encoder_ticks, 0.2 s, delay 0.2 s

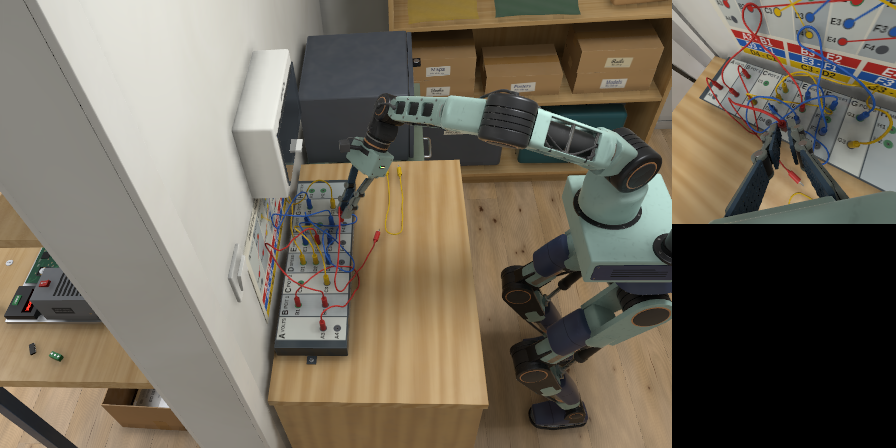R joints -25 53 -60 97 -90 -68 71, 653 -31 927, 44 37 -82, 64 -77 -1, 13. Torso joints 328. Base. Camera 506 942 2005, 12 -65 -75, -99 -7 -10
1764,2655,1368,3156,1029,1270,2861,13,328,0,0,2048

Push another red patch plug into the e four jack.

1786,2701,1409,3163,1082,1292,2809,0,328,0,0,2048
